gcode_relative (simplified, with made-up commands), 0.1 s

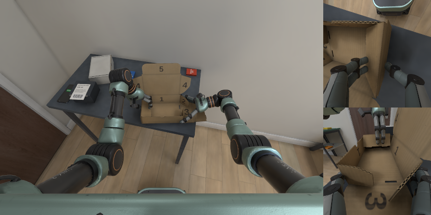R 557 -103 809, -5 94 -34, 100 5 0, 126, tips 0 -79 144, 12 82 142, -12 75 146. L 566 92 823, 4 -32 -95, -5 95 -32, 35, tips 0 25 144, 12 -27 146, -12 -27 146. Base. Head 0 55. Camera 125 -1 1444, 57 0 -82, 0 -100 0

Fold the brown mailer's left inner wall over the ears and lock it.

T1 G91 G1 X-0.2 Y-1.0 Z0.5 A-0.2 B0.1 C0.1 S125.8
T1 M100 (thumb) 0.0 -2.4 -1.0
T1 M100 (index) 0.0 1.8 -1.1
T1 M100 (middle) 0.0 1.4 -1.1
T2 G91 G1 X-1.8 Y2.6 Z-8.2 A1.3 B0.6 C0.2 S20.5
